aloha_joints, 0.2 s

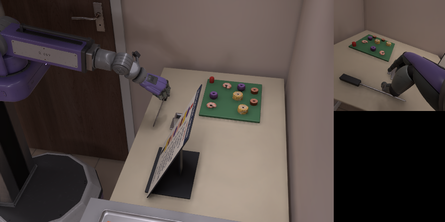R joints 4 82 7 22 -43 0, 659 35 107, 8 37 -93, 99 -14 3, 17, tips 15 22 122, 15 72 123, 6 36 87, -9 32 78, -18 32 70. Torso joints 628. Base. Camera 891 -1211 1030, -13 77 -63, 99 15 -3
[0.078, 1.439, 0.007, 0.392, -0.751, -0.003, 0.18, 0.015, 0.022, 0.122, 0.015, 0.072, 0.123, 0.006, 0.036, 0.087, -0.009, 0.032, 0.078, -0.018, 0.032, 0.070, 0.628, 0.000, 0.000, 0.000]

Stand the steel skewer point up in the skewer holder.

[-0.015, 1.397, 0.011, 0.328, -0.713, 0.061, 0.18, 0.015, 0.023, 0.122, 0.015, 0.073, 0.123, 0.006, 0.037, 0.087, -0.009, 0.032, 0.078, -0.018, 0.032, 0.071, 0.628, 0.000, 0.000, 0.000]
